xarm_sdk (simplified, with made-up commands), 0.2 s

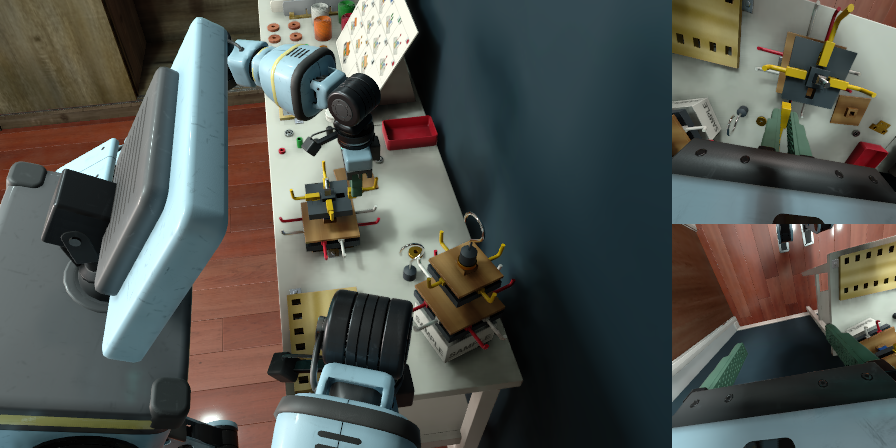R 389 -189 1182, 0 0 -100, 0 100 0, 110. L 455 351 1029, 0 -1 -100, 0 100 -1, 11. Base. Camera 342 -451 1837, 6 66 -75, 99 -13 -3
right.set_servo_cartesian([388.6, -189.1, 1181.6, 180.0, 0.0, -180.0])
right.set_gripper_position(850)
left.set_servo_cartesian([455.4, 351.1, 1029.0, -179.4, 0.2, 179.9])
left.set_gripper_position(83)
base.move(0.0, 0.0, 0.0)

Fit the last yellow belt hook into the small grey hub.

right.set_servo_cartesian([388.4, -188.9, 1181.7, 180.0, 0.0, -180.0])
left.set_servo_cartesian([440.0, 382.9, 1025.0, -180.1, 0.0, 180.4])
left.set_gripper_position(0)
base.move(-0.1, 0.2, 0.0)
